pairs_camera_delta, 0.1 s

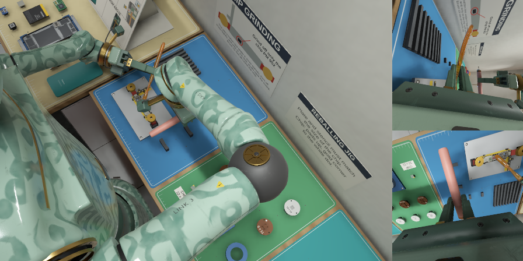R -37 -39 927, 2 33 94, -54 -79 29, 19. L -131 -178 1048, 94 33 8, 7 4 -100, 9. Base. Camera 990, 3 -37 -93

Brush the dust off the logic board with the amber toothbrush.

R: position x=+0 y=+0 z=+0 grip=-18 | L: position x=-2 y=+0 z=+3 grip=-9 | base forward=+0 left=+0 turn_left=+0.0
